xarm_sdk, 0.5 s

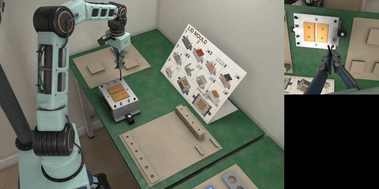R 362 418 179, 1 -2 -100, -50 87 -2, 4. Base. Camera 115 -566 1059, 23 64 -73, 94 -33 1
arm.set_servo_cartesian([362.2, 418.1, 179.1, -178.9, 0.1, -149.9])
arm.set_gripper_position(23)
base.move(0.0, 0.0, 0.0)

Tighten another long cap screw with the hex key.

arm.set_servo_cartesian([368.8, 421.6, 179.5, -179.6, -0.6, -86.7])
arm.set_gripper_position(0)
base.move(0.0, -0.1, 0.0)
